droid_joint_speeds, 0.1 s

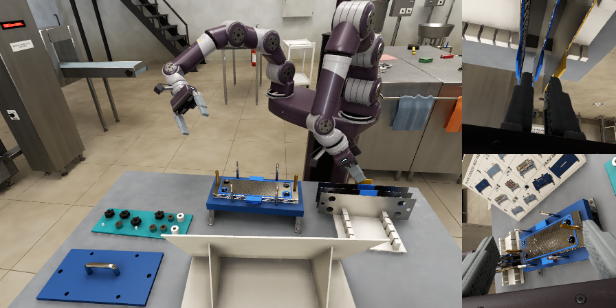R joints 11 33 29 58 -118 -72 -61, 595 -102 298, 21 81 -54, 46 -57 -68, 93. L joints 7 28 15 120 137 -49 -19, 290 332 153, -41 47 -79, -76 -65 0, 17. Torso joints 743. Base. Camera 1003 587 651, -54 -66 -52, -76 65 -4

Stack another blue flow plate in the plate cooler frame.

[0.00, 0.00, 0.00, 0.00, 0.00, 0.00, 0.00, 0.00, 0.03, 0.00, 0.00, -0.01, -0.03, 0.00, -0.01, 0.82, 0.000, 0.000, 0.000, 0.00]
